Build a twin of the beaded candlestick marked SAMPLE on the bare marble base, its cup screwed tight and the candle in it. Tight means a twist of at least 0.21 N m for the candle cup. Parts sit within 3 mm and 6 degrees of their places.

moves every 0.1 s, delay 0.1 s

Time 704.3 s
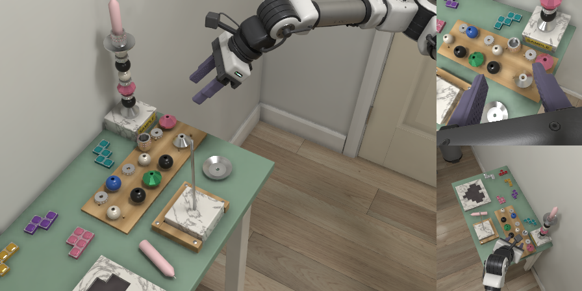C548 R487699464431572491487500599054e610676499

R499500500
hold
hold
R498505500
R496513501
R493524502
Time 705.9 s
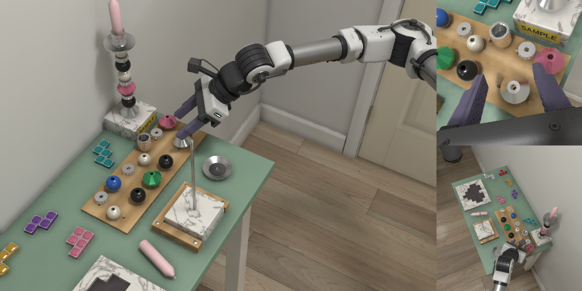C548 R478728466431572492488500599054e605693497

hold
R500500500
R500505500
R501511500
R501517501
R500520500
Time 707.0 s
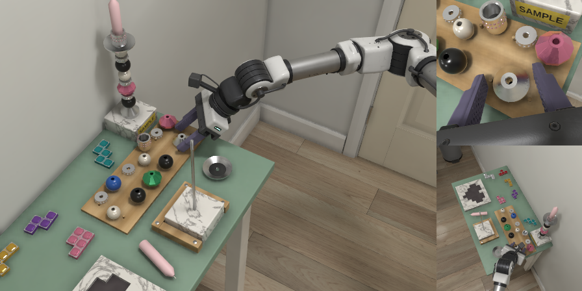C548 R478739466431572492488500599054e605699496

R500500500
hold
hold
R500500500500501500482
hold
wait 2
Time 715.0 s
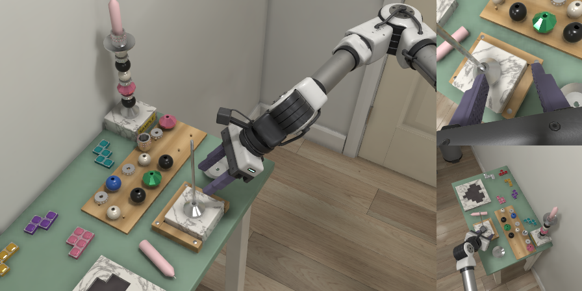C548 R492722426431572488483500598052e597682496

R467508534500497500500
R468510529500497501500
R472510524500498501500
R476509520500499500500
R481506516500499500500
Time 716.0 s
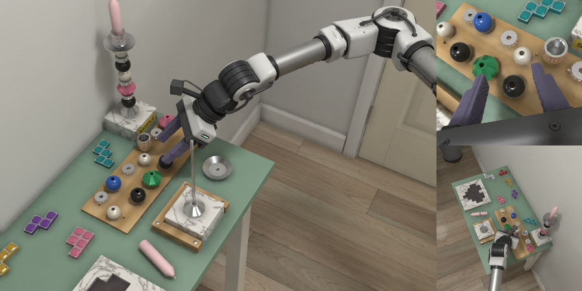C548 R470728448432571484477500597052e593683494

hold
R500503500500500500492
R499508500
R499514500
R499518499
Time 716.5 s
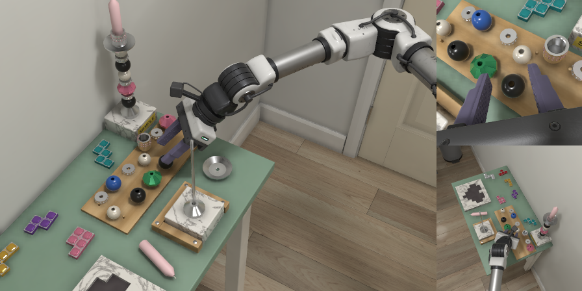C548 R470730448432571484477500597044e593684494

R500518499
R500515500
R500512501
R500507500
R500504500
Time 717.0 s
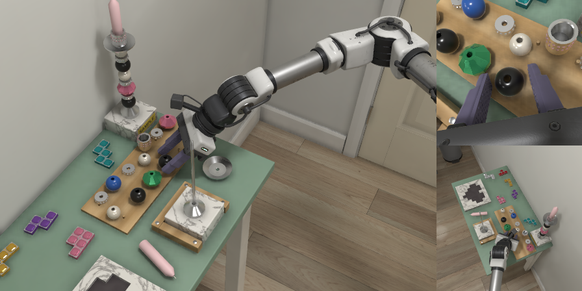C548 R470738448432571483476500597044e592689494

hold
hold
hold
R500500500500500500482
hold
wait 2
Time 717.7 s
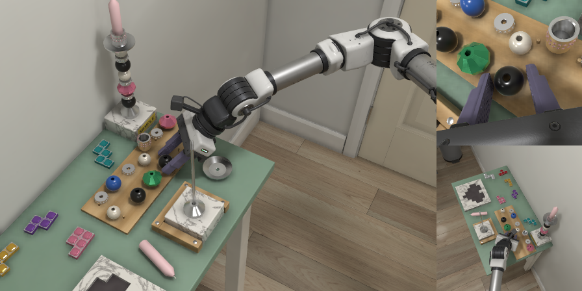C548 R470739448432571483476500597034e592690493

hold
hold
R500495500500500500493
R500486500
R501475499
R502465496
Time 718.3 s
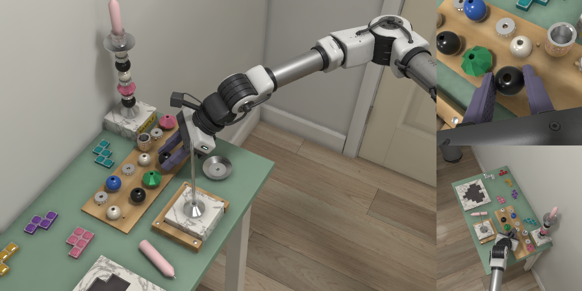C548 R470735448432571483477500597033e592688494

R503458491500501500500
R504453485500502500500
R506452479500502500500
R506452477500502500500
R506453476500502500500
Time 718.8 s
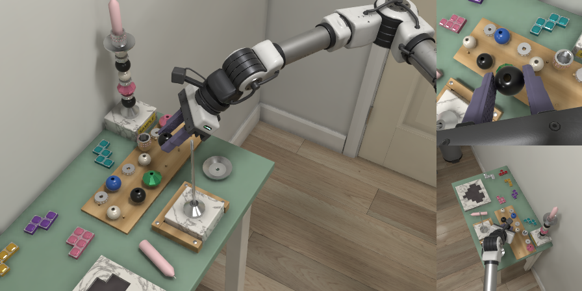C548 R472712441431571485479500598032e591676494

R506454475500502500500
R508455473500502500500
R509457471500502500500
R510461470500502500500
R511466471500502500500
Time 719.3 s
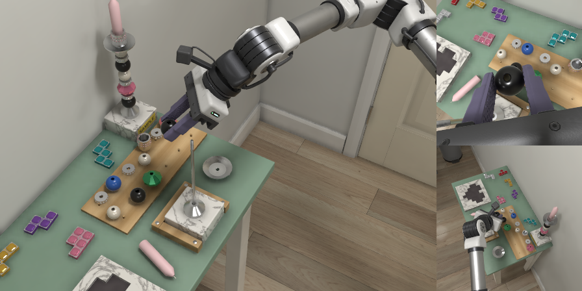C548 R476688427431571488483500599032e587661490

R511472473
R510479476500501500500
R509485480
R507490485
R505494491
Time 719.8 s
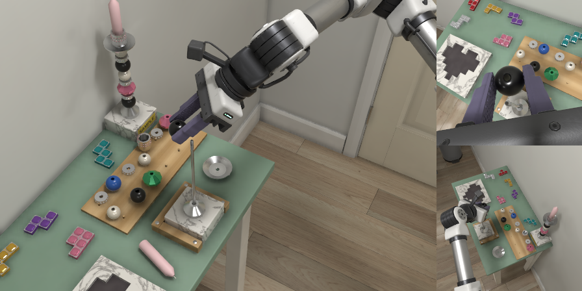C548 R481676414431571490485500599032e583651485

hold
hold
hold
R507501501
R513502502
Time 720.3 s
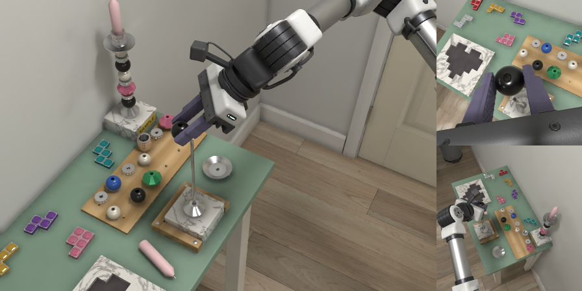C548 R482675413431571490485500599032e582650485

R512502502
R507503501
R502505500
R500506500
R500506500
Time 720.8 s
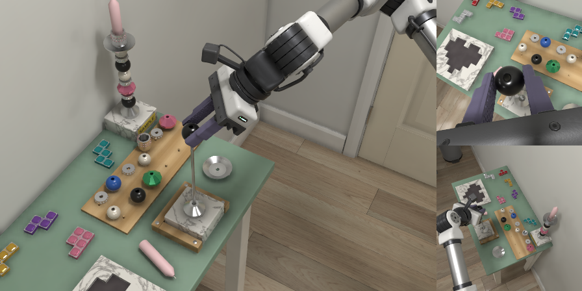C548 R487677413431571490485500599032e586650487

R500506500
R500504501
R500502500
hold
hold
R500509500
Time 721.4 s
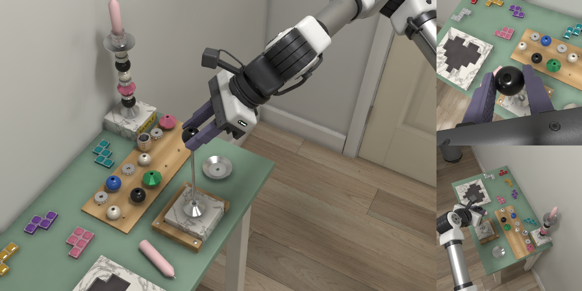C548 R487679413431571490485500599032e585651487

R500519500
R500531500e500510504
R500539500
R500546500
R500548500
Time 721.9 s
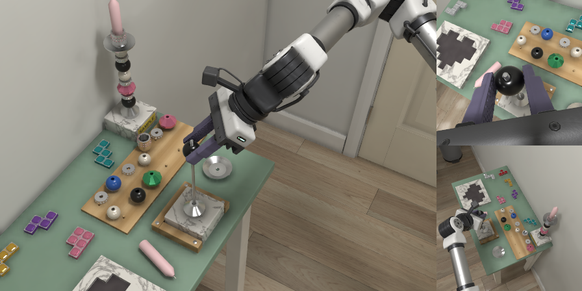C548 R487691413431571490485500599032e585656488

R500546500
R500542500
R500537500
R500532500
R500527500
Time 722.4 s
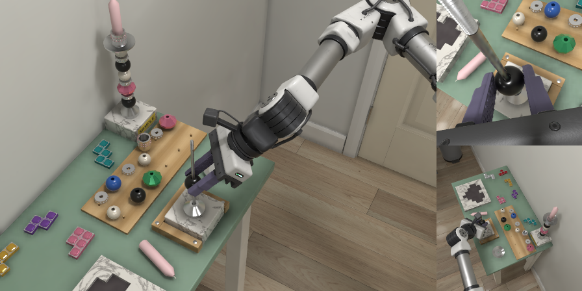C548 R487714413431571490485500599032e583669490

R500523500e498510499
R500517500
R500512500
R500506500
hold
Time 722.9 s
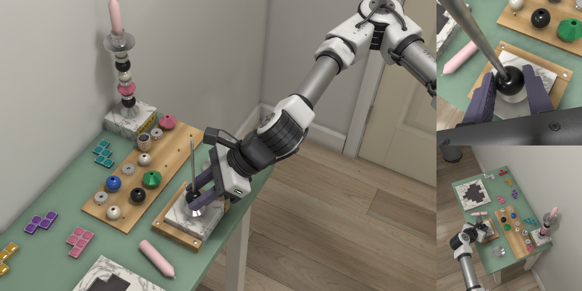C548 R487725413431571490485500599032e583674490

hold
R500501500500501499510
hold
R500501500500500500500
hold
hold
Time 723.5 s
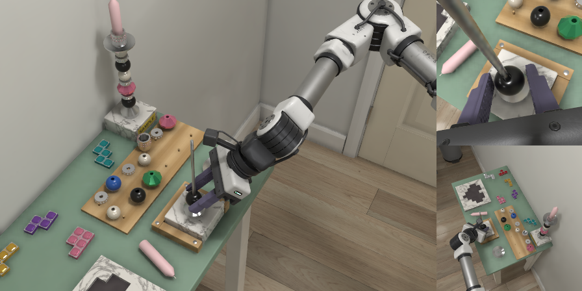C548 R487726413431571490486500599042e583675490

hold
R504497501
R511492502
R516487504
R517485507
R512485514
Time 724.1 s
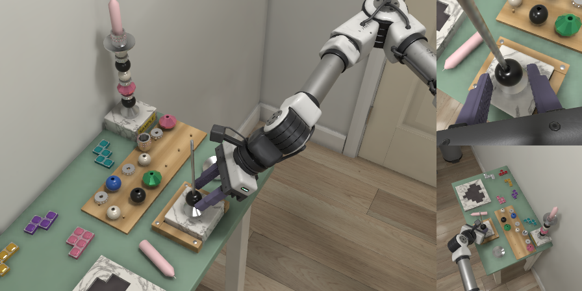C548 R491723414430571490485500599042e586673491

R504486523
R492489531
R480494535500500501500e515495505
R468500535e504499502
R459506530500500501500e491504498
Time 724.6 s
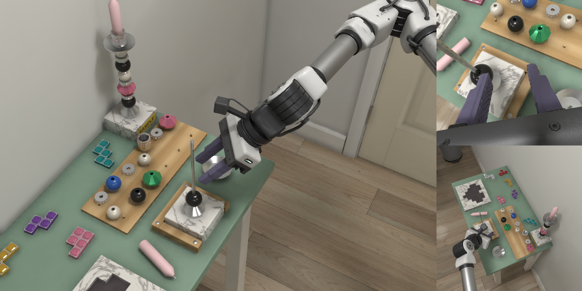C548 R490716427430571490486500599042e596669495

R453511524
R451514519500500501500
R452516515500500502500
R455516512
R461514510
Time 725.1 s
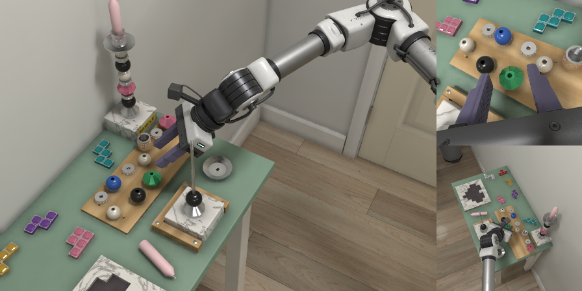C548 R466722439429570489485500599042e585674491

R468512509
R475509507500500501500
R482507505
R489504504
hold
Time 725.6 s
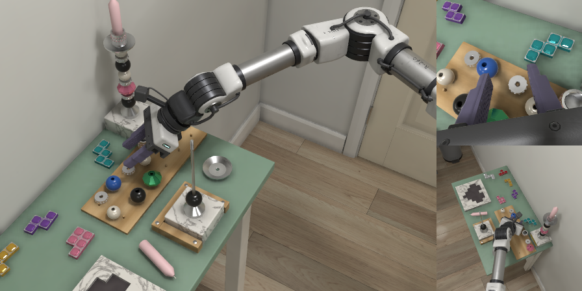C548 R451728444428569489485500599042e575679486

R499500500
hold
hold
R500506500500500500495
R499512500e498502499
R499518500
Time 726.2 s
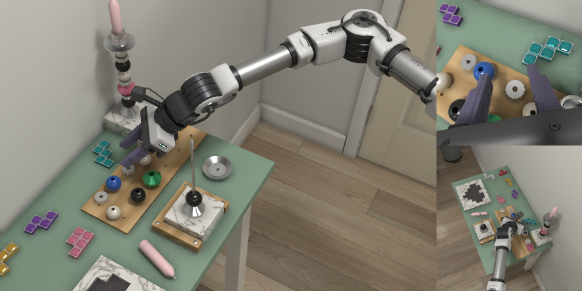C548 R450729444428569489485500599042e574680485

R499520500
R500518500
R500516500
R500510501
R500506500
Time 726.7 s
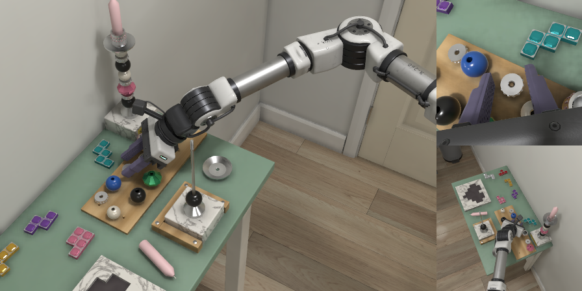C548 R449738444428569489485500599037e574684485

hold
hold
R500500500
hold
R500500500499500500482
hold
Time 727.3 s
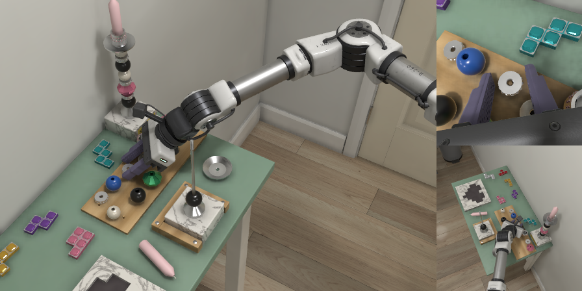C548 R449740444428569489485500599037e574685485

hold
hold
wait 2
R500498500500500500492
R500490500
R501480500
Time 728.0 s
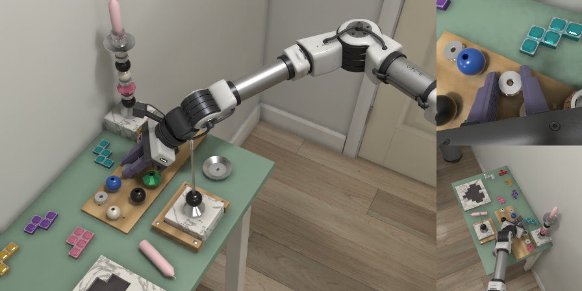C548 R449739444428569489485501599026e574685485

R505468498501501500500
R509459496501502500500
R516452493500503500500
R523452490500503500500
R527453488500504500500
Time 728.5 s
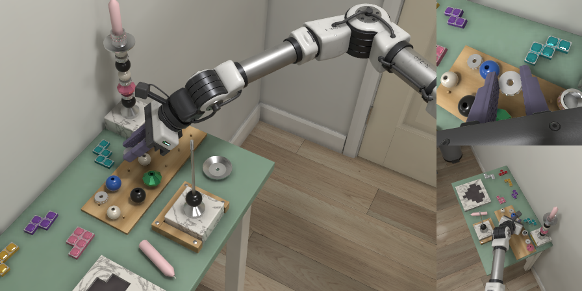C548 R453722443428569491488500599026e577675487

R529454487500504499500e515467504
R530455485500504499500e516466503
R530456482500504500500
R529459477500505500500
R526461473500505499500
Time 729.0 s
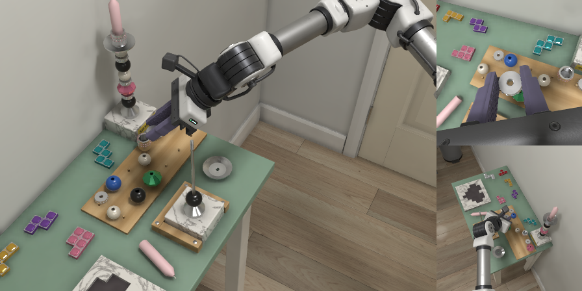C548 R468698435427568496495500600026e585659489

R523465468500504499500
R520470467500503500500e493484491
R516476471e489497493
R512481475499502500500e489497493
R508487480
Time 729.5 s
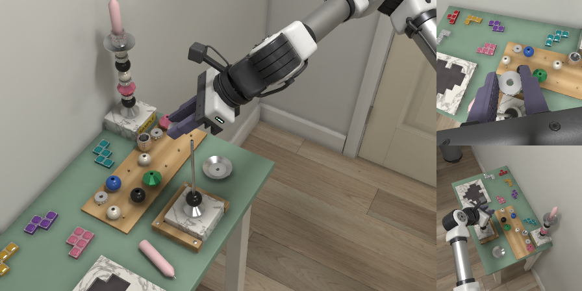C548 R480680420427569501502500600026e584649485

R506491486
R503496493
R501498498
hold
hold
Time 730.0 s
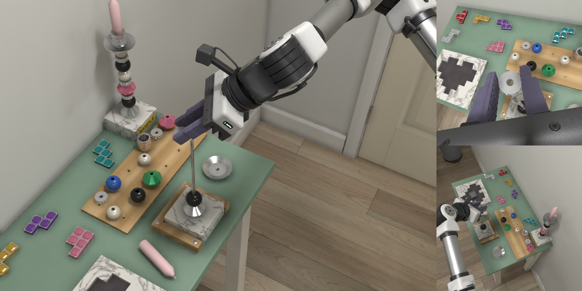C548 R482676414427569502503501600026e581646482

R506501500
R511502500
R511503500
R506504500
R503505500
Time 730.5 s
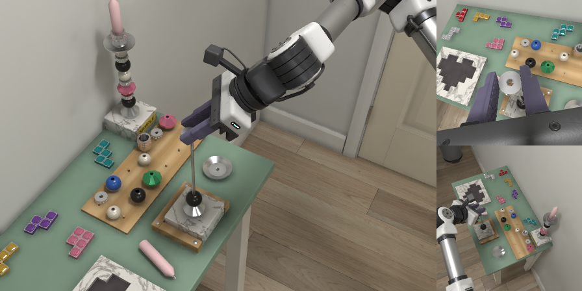C548 R486677414427569502503501600026e583646483

R501506500
R500506500
R500506500
R500504500
hold
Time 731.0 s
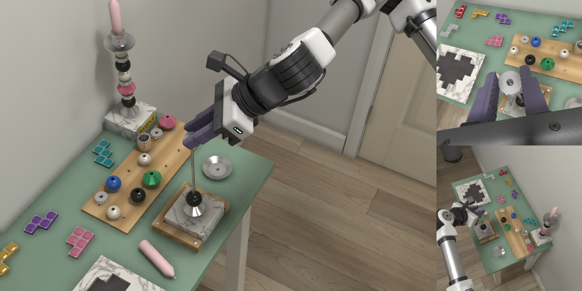C548 R486680414427569502503501600026e583648484

hold
hold
R500509500
R500520500
R500533500
R500541500
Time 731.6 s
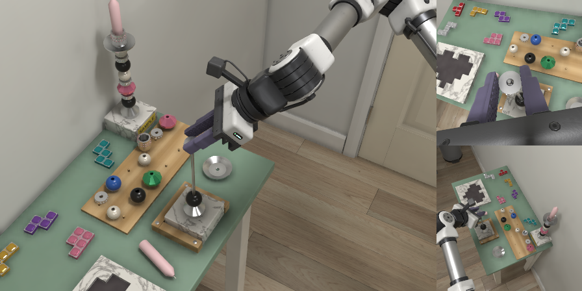C548 R487684414427569502503501600026e583649485

R500545500
R500544500
R500540500
R500535500
R500529500
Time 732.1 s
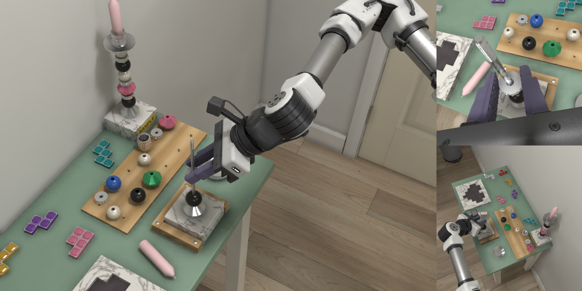C548 R486706414427569502503501600026e580661487

R500524500e497511500
R500519500
R500514500
R500507500
R500502500
